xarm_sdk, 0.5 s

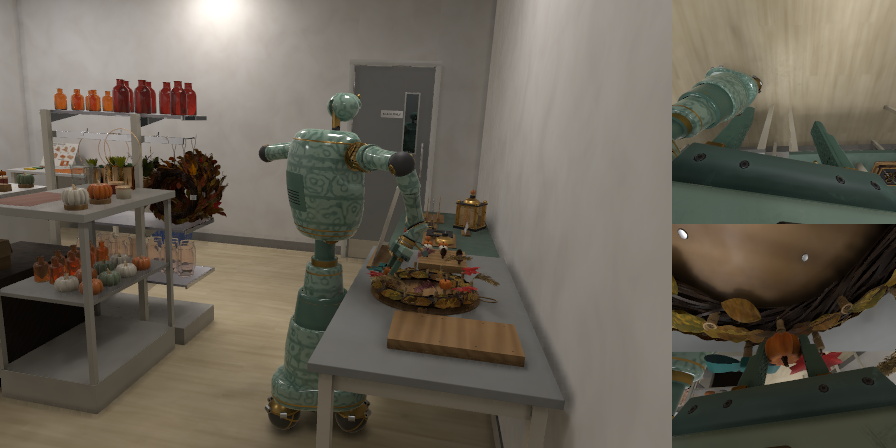R 38 -464 89, -44 15 -88, -33 -94 1, 42. L 195 500 324, 0 0 -100, 83 55 0, 80. Base. Camera -1073 -1949 683, 49 85 -22, 87 -49 4
right.set_servo_cartesian([37.5, -464.3, 89.4, 179.6, 27.9, -19.4])
right.set_gripper_position(324)
left.set_servo_cartesian([195.4, 499.8, 324.2, -180.0, 0.1, 123.5])
left.set_gripper_position(618)
base.move(0.0, 0.0, 0.0)

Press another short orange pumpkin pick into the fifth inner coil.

right.set_servo_cartesian([37.4, -464.2, 90.7, 179.8, 27.5, -19.3])
right.set_gripper_position(402)
left.set_servo_cartesian([195.2, 500.1, 324.1, -179.9, 0.1, 123.5])
